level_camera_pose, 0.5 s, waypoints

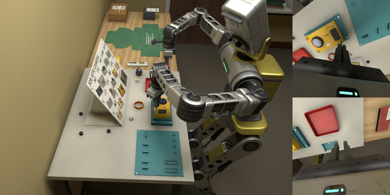R 149 819 1214, 0 100 0, 2 0 100, 16. L 82 828 876, 0 100 1, -64 1 -77, 2. Base. Camera 942, 3 67 74, 100 -4 0
R537705554500600500502500600016 L521707469500600501436501423002 B500500500

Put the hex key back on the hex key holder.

L521703469500600501457500410000
